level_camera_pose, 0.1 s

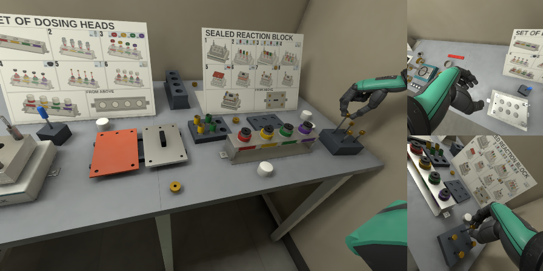R 485 266 451, 0 100 1, -68 -1 73, 6, tips 15 35 124, 24 57 126, 7 56 125, -10 42 57, -22 41 52. L -565 54 212, 35 93 11, 80 -23 -55, 44, tips 15 -17 124, 21 -76 125, 4 -76 125, -12 -76 122, -28 -78 110. Base. Head -26 30. Camera 391, 7 67 74, 99 -10 0
R621567363500600501432499573006t500500500i500500500m500500500r500500500l500500500 L359513303535593511580477445044t500500500i500500500m500500500r500500500l500500500 B500500500 E500500

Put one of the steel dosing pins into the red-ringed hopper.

R619559362499600500432499574000t500508498i499497499m500496499 Lt500501500
